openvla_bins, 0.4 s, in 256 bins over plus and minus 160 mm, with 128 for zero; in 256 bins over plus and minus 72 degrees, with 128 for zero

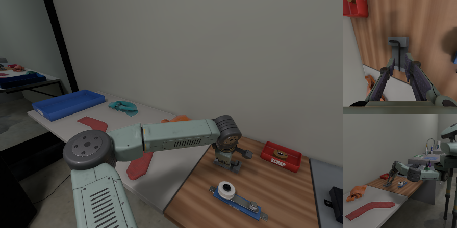R 231 190 644, 28 58 77, -49 77 -40, 25. Base. Camera 523, 0 -89 -46

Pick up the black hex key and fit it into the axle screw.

132 136 139 128 128 128 33 128 128 128
